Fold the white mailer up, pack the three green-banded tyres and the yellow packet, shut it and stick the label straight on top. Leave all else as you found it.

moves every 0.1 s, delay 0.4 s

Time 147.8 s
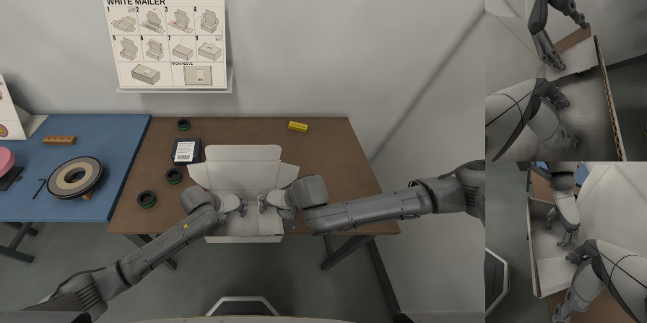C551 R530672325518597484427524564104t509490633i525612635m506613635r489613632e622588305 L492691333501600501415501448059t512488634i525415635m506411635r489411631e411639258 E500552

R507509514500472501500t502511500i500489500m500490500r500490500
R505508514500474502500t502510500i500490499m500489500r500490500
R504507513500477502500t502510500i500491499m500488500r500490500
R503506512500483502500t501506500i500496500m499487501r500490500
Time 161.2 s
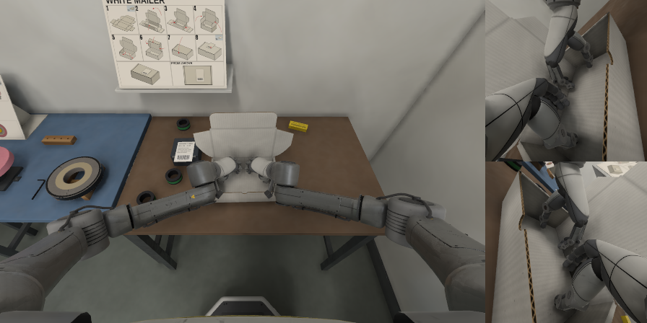C552 R515689379504596527424485564059t512513634i524588635m506589635r488589631e599616298 L486688378495596528427515434059t512487634i525412635m506411636r489411631e408622289 E500552

R500492486e507499497 L500492486
Re501499500
hold
hold
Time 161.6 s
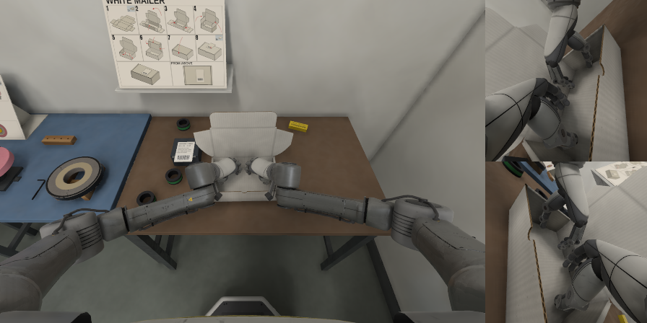C552 R515685374504596528424484563059t512513634i524588635m506589635r488589631e601616297 L486684374495596528427515434059t512487634i525412635m506411636r489411631e405622287 E500552

hold
L500498498
R500498497
R501498497
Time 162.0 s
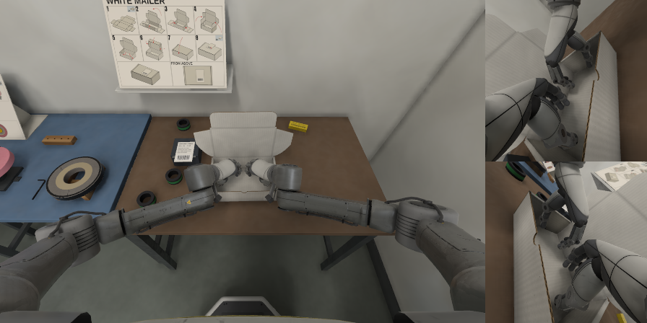C552 R515684372504596528424485564059t512513634i524588635m506589635r488589631e603615296 L486683371495596528427515433059t512487634i525412635m506411636r489411631e404622286 E500552

hold
hold
R500498499 L500498499
R500490499 L500492499t499504500i500496500m500497500r500496500
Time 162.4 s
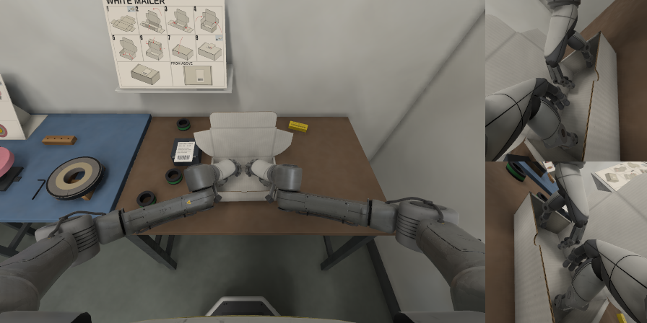C552 R515683372504596528424485564059t512513634i524588635m506589635r488589631e603615296 L486683371495596528427515433059t512487634i525412635m506411636r489411631e404622286 E500552

R500478498 L500482499t499507500i500493500m500493500r500493500
R500461497 L500467497t498510500i500490500m500490500r500490500
R505450495e520472514 L496457495t498510500i500490500m500489500r500490500
R523453495498501501500e532464508 L479459493498497499500t498510500i500490500m500490500r500490500
R544466495495501502500 L460469491496494499500t499509500i500492500m500492500r500492500
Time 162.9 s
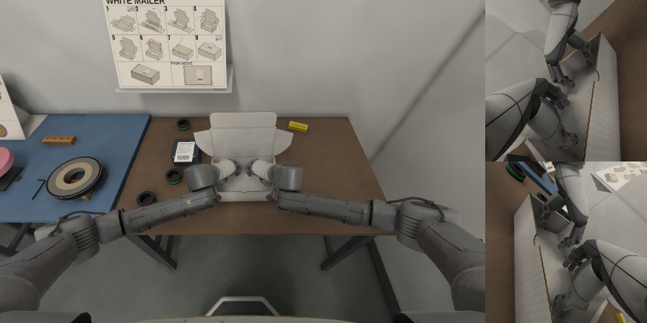C552 R516682372504596528424485564059t512513634i524588635m506589635r488589631e604615296 L486682371495596528427515433060t512487634i525411636m506411636r489410631e403622286 E500552

R559482496494501503500 L445483489496492498500r500495500e459479484
R567494496494501503500 L438494489496490498500e458480477
R569500496493501503500 L434498489495490498500e460480473
R568501495492501504500 L434499490495490498500e463478473
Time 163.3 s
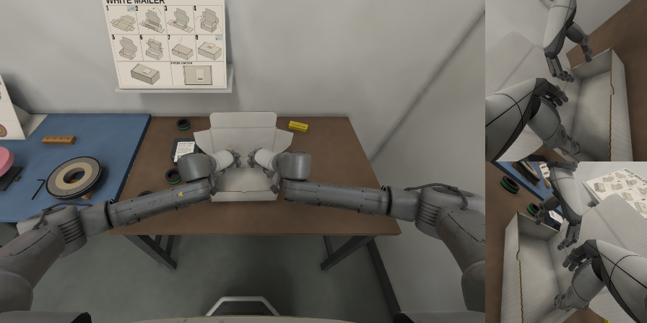C552 R520664370503596527425484564059t512513634i524588635m506589635r488589631e614604299 L482667370495596527428515432087t510500634i525397636m506397636r489397632e396616288 E500552

R562499485492502504500 L434499490495490498500
R552497474492502504500 L434499489495490498500
R534497472493501503500 L434499487495490498500
R518497478495501502500 L435499485496490498500
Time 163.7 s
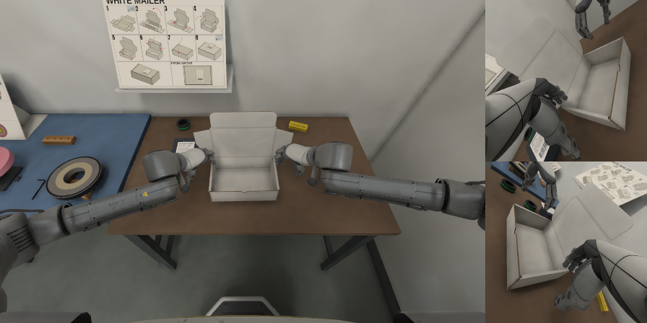C552 R546660369500598519426487566059t512513634i524588635m506589635r488589631e632588292 L458662365495598521438513423097t509506634i525393636m506393636r489392632e378607278 E500552

R506499487 L435500485496490499500
L436501485495489499500
R500500499 L439504483494487498500
R500499499 L449510482494486497500
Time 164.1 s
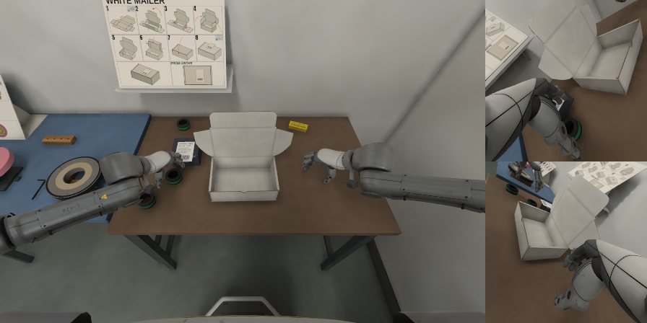C552 R567660361494599508428490569059t512513634i524588635m506589635r488589631e644573283 L430662360496599513450510414097t509506634i525393636m506393636r489392632e364596265 E500552

L485519487495488498500
L519527495496491499500e514531504
L525526499497495500500e516532508
L513519500e511521505
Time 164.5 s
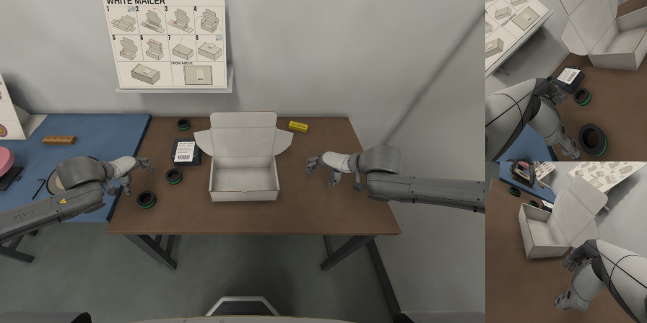C552 R569660358494600506429491569059t512513634i524588635m506589635r488589631e646571282 L404663353497600506465505406097t509506634i525393636m506393636r489392632e355585253 E500552

L503510499e505510502
L501503499e502504501
Le501501501
hold
